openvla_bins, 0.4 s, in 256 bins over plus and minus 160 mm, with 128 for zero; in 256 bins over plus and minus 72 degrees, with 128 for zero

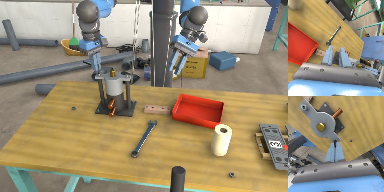R -198 -122 963, 2 81 59, -62 47 -63, 6. L 113 -100 886, -41 91 1, -86 -38 -33, 24. Base. Camera 662, -2 -81 -58

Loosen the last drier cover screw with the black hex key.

127 130 128 128 107 114 0 128 128 128 128 128 128 65 128 128 128
